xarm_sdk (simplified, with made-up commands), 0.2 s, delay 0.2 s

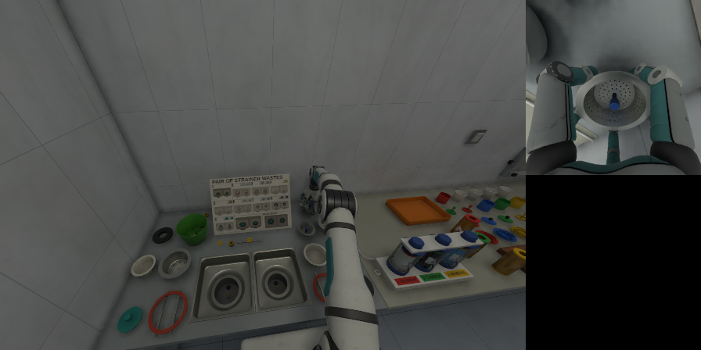R 753 -206 881, 0 0 -100, 100 -4 0, 83, tips 0 -50 146, 42 -14 146, 29 39 146, -29 40 147, -43 -14 146. Base. Camera 32 174 1649, 81 -10 -57, -13 -99 0
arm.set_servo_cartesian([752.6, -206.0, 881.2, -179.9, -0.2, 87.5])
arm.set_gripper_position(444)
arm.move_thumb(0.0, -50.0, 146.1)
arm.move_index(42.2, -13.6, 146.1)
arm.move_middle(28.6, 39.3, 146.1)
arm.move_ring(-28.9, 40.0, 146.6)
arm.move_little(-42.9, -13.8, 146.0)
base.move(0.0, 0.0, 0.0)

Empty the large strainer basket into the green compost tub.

arm.set_servo_cartesian([753.0, -206.1, 869.7, -180.3, -0.2, 87.5])
arm.set_gripper_position(364)
arm.move_thumb(0.0, -46.5, 145.5)
arm.move_index(34.2, -11.6, 145.1)
arm.move_middle(23.7, 32.3, 145.1)
arm.move_ring(-24.8, 34.1, 145.6)
arm.move_little(-34.8, -10.2, 144.0)
base.move(-0.1, -0.1, 0.0)
